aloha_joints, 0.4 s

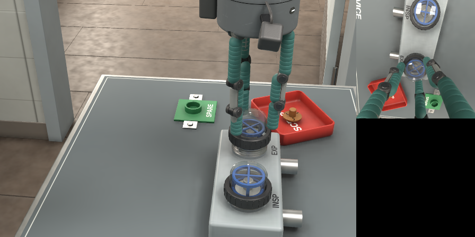R joints 11 -34 27 88 -22 77 -140, 570 126 102, 0 0 -100, -62 -79 0, 45. Torso joints 696. Camera 558 -514 505, -12 83 -54, 99 13 -2
[0.187, -0.599, 0.474, 1.530, -0.379, 1.344, -2.443, 0.35, 0.696]

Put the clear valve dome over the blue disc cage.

[0.194, -0.607, 0.489, 1.550, -0.364, 1.300, -2.432, 0.29, 0.696]
